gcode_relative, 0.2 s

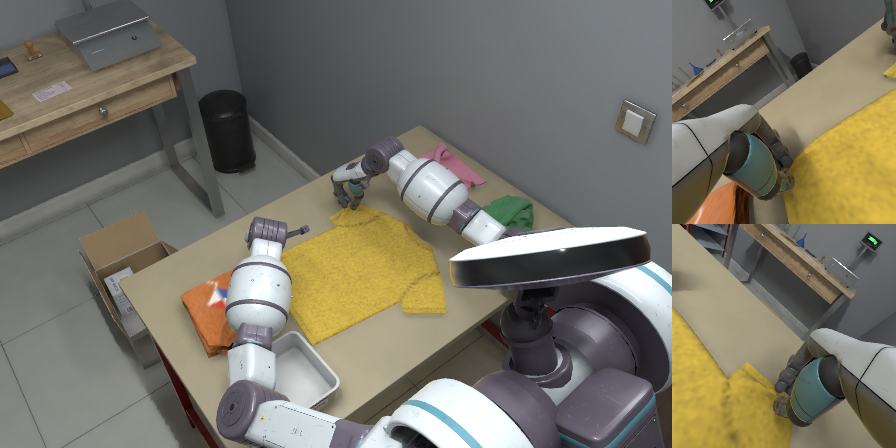R 952 -326 21, 1 0 -100, 97 25 1, 8, tips 21 41 153, 30 67 155, 6 70 155. L 917 1 21, -1 -1 -100, -99 14 0, 7, tips 21 -42 153, 30 -69 155, 6 -71 155. Base. Camera -140 536 1307, 57 -42 -70, -63 -77 -5

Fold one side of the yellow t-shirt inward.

T1 G91 G1 X0.0 Y0.0 Z0.0 A0.0 B0.0 C0.0 S0.0
T1 M100 (thumb) 0.0 1.6 0.0
T1 M100 (index) 0.0 -3.9 -0.6
T1 M100 (middle) 0.0 -3.5 -0.9
T2 G91 G1 X0.0 Y0.0 Z0.0 A0.0 B0.0 C0.0 S0.4
T2 M100 (thumb) -0.1 -2.6 0.1
T2 M100 (index) 0.0 3.1 0.6
T2 M100 (middle) 0.0 3.0 0.1
